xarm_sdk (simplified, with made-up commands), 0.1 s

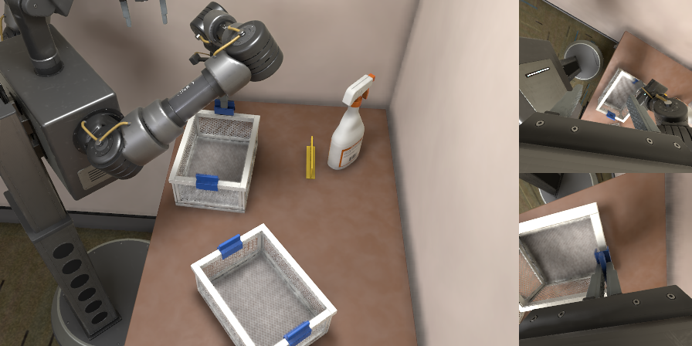R 462 -120 170, 0 0 -100, 72 69 0, 6. L 323 12 434, 0 0 -100, 87 -49 0, 80. Base. Camera -165 -1051 1166, 41 50 -76, 78 -62 1
right.set_servo_cartesian([461.9, -120.2, 169.8, 179.8, -0.1, 133.7])
right.set_gripper_position(47)
left.set_servo_cartesian([323.5, 11.6, 433.9, 179.9, 0.0, 60.8])
left.set_gripper_position(619)
base.move(0.0, 0.0, 0.0)

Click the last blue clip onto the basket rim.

right.set_servo_cartesian([462.7, -119.5, 159.2, 179.8, -0.1, 133.7])
right.set_gripper_position(39)
base.move(-0.1, 0.0, 0.0)
